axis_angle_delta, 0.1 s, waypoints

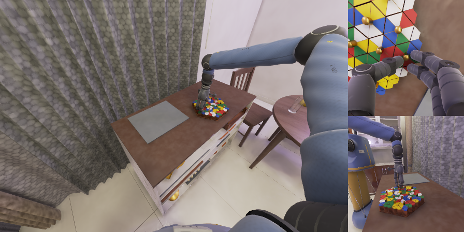R 842 -365 60, -3 2 -100, -68 73 4, 11, tips 0 -17 175, 15 18 178, -15 14 176. Base. Head -10 42. Camera 139 -21 662, 73 -13 -67, -17 -98 0

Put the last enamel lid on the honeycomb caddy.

position: 0.0 0.0 1.5; rotation: 0.31 -0.29 -0.91 0.6; gripper: 1.4; thumb: 0.0 -0.5 0.1; index: 0.0 0.2 0.0; middle: 0.0 0.3 0.0
base: 0.0 0.0 0.0
head: 0.8 -0.2
